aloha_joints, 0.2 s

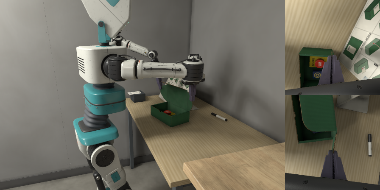R joints 88 39 -86 89 87 -79 -27, 553 -158 965, 16 17 -97, 97 -23 12, 2. L joints 115 37 -125 95 -73 56 -23, 539 176 965, 18 -16 -97, 94 32 12, 2. Torso joints 390. Base. Camera -235 -1009 1342, 44 85 -29, 89 -46 -2
[2.011, 0.647, -2.190, 1.653, -1.266, 0.979, -0.401, 0.01, 1.530, 0.678, -1.502, 1.557, 1.520, -1.375, -0.473, 0.01, 0.390, 0.000, 0.000, 0.000]

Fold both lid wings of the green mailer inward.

[2.011, 0.659, -2.171, 1.778, -1.412, 0.970, 0.123, 0.00, 1.524, 0.705, -1.520, 1.701, 1.433, -1.356, 0.016, 0.00, 0.392, 0.000, 0.000, 0.000]
